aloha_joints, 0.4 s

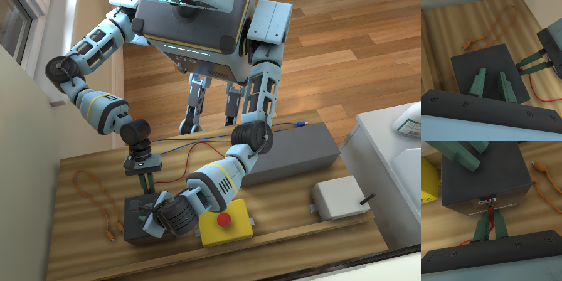R joints 118 21 -102 99 -133 55 66, 602 12 50, 58 31 -75, 48 -88 1, 12. L joints 101 11 -44 47 -96 86 -66, 681 58 106, 1 -67 -74, -100 2 -3, 25. Torso joints 362. Base. Camera 791 357 869, -46 -23 -86, -35 93 -6
[1.761, 0.188, -0.763, 0.823, -1.668, 1.497, -1.145, 0.23, 2.056, 0.359, -1.779, 1.722, -2.315, 0.964, 1.150, 0.11, 0.362, 0.000, 0.000, 0.000]

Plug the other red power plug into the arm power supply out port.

[1.751, 0.184, -0.768, 0.810, -1.672, 1.486, -1.161, 0.23, 2.018, 0.388, -1.773, 1.763, -2.453, 0.946, 1.222, 0.00, 0.362, 0.000, 0.000, 0.000]
